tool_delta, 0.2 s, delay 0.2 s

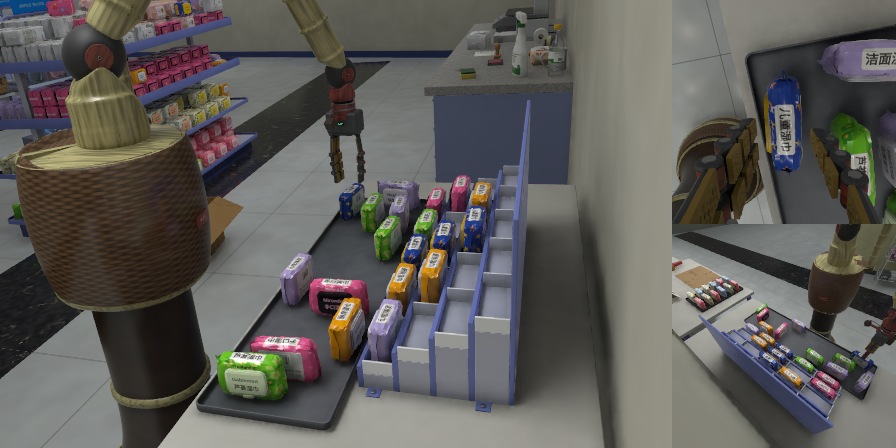R -15 555 1598, 0 100 0, 90 0 -43, 52. Base. Camera 678, -4 40 92, 100 10 0

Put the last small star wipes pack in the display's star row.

R499499535 B500500500
